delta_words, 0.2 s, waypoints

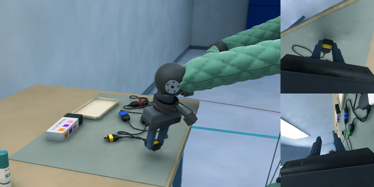R 113 340 1229, -87 0 -49, 0 100 0, 36. L 51 409 845, -16 97 21, -79 0 -62, 29. Camera 458, 1 29 96, 100 -2 0

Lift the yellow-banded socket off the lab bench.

R right 1 up 1 away 1 tipaway 0 L right 1 up 36 away 31 cw 3 close 29
